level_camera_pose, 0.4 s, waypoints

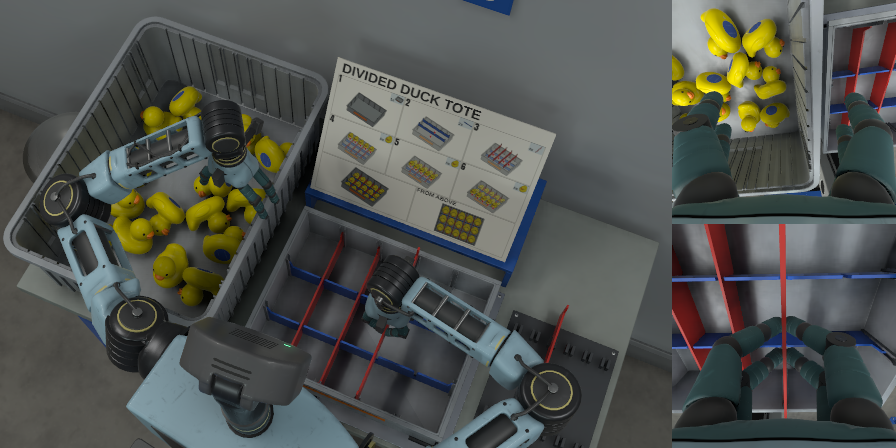R 78 1579 515, 1 100 1, 91 0 -40, 0, tips 18 -6 130, 19 7 131, -19 7 131, -19 -6 130. L -198 1444 727, 0 100 0, 85 0 -53, 112, tips 19 66 131, 19 -66 131, -19 -66 131, -19 66 131. Base. Camera 1699, -1 91 41, 100 1 0
R519895379501600501591500460000t500500500i500500500m500500500r500500500 L450861432500600500585500447112t500500500i500500500m500500500r500500500 B500500500

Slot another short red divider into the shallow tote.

R519906379500600500592500460000t500523486i500464471m500463470r500535472
